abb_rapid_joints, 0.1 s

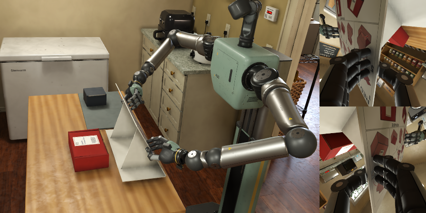R joints 71 80 -105 114 6 24 0, 530 -203 1041, 47 84 -25, -73 54 42, 2, tips 0 -10 144, 23 10 146, 0 10 146, -23 10 146. L joints 56 78 -87 113 0 23 -2, 539 190 1040, 46 -85 -27, 74 53 -41, 2, tips 0 8 144, 23 -12 147, 0 -12 145, -23 -12 145. Torso joints 800. Base. Camera 943 1290 1821, -32 -83 -45, -94 32 9
T_ROB_R: MoveAbsJ [70.6,79.8,-104.8,113.7,5.8,23.8,0.1], vmax, fine, tool0;
T_ROB_R: g_MoveTo 2.0;
T_ROB_R: Set_thumb [0.0,-10.0,143.7];
T_ROB_R: Set_index [23.0,9.8,146.2];
T_ROB_R: Set_middle [0.0,9.8,145.8];
T_ROB_R: Set_ring [-23.0,9.9,145.9];
T_ROB_L: MoveAbsJ [56.4,77.7,-86.6,112.7,-0.4,23.0,-2.0], vmax, fine, tool0;
T_ROB_L: g_MoveTo 2.3;
T_ROB_L: Set_thumb [0.0,8.1,144.1];
T_ROB_L: Set_index [23.0,-12.3,146.8];
T_ROB_L: Set_middle [0.0,-11.9,145.0];
T_ROB_L: Set_ring [-23.0,-12.1,145.4];
Set_torso [799.9];
Set_base [0.0,0.0,0.0];

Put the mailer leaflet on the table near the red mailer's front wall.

T_ROB_R: MoveAbsJ [68.0,78.3,-105.5,112.0,8.7,23.1,-1.0], vmax, fine, tool0;
T_ROB_R: g_MoveTo 0.0;
T_ROB_R: Set_thumb [0.0,13.0,130.7];
T_ROB_R: Set_index [23.0,-2.8,141.1];
T_ROB_R: Set_middle [0.0,-3.6,140.0];
T_ROB_R: Set_ring [-23.0,-1.5,141.7];
T_ROB_L: MoveAbsJ [54.3,76.3,-87.4,111.2,1.4,22.2,-3.6], vmax, fine, tool0;
T_ROB_L: g_MoveTo 0.0;
T_ROB_L: Set_thumb [0.0,-13.9,131.9];
T_ROB_L: Set_index [23.0,5.4,139.6];
T_ROB_L: Set_middle [0.0,-3.2,141.9];
T_ROB_L: Set_ring [-23.0,0.5,140.3];
